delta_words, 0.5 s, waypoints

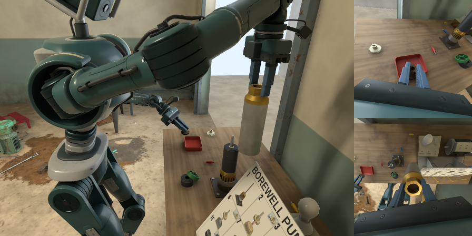R 207 182 551, 0 100 0, 31 0 -95, 40. L 44 546 1005, 74 58 -34, -42 -1 -91, 16. Base. Camera 633, 0 44 90, 100 -1 0

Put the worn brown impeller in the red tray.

R left 1 up 3 close 39 L right 35 down 37 near 16 tipaway 0 close 16 B500500500
